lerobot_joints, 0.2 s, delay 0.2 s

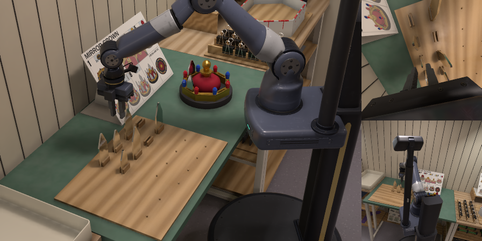R joints -6 53 63 -1 64 124, 618 61 154, -1 -1 -100, -89 46 0, 24. Torso joints 578. Base. Camera 455 1448 1119, -3 -81 -59, -100 4 -1
{"j1.pos": -6.4, "j2.pos": 53.4, "j3.pos": 63.1, "j4.pos": -0.5, "j5.pos": 64.0, "j6.pos": 123.9, "grip.pos": 22, "t1.pos": 578.3, "forward.pos": 0.0, "left.pos": 0.0, "turn_left.pos": 0.0}

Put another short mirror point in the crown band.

{"j1.pos": -7.5, "j2.pos": 57.8, "j3.pos": 60.3, "j4.pos": -0.4, "j5.pos": 62.1, "j6.pos": 126.9, "grip.pos": 22, "t1.pos": 578.3, "forward.pos": 0.0, "left.pos": 0.0, "turn_left.pos": 0.0}
